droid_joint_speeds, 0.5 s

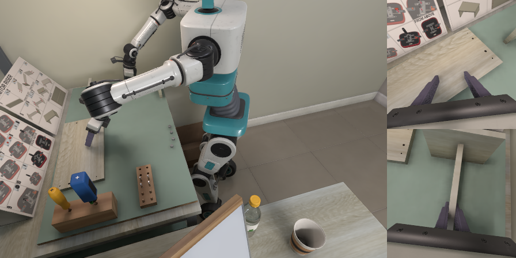R joints 92 20 -127 76 -90 37 30, 595 -104 799, 30 17 -94, 50 -87 0, 16. L joints 88 48 -122 100 44 -47 85, 565 285 806, 52 6 -85, 11 -99 0, 80. Torso joints 382. Base. Camera -105 863 1534, 20 -69 -69, -97 -25 -4

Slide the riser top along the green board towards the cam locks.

[0.01, 0.00, 0.00, 0.01, 0.00, 0.00, 0.01, 1.00, -0.02, 0.20, -0.04, 0.41, -0.29, -0.05, 0.04, 0.38, -0.001, 0.000, 0.000, -0.002]
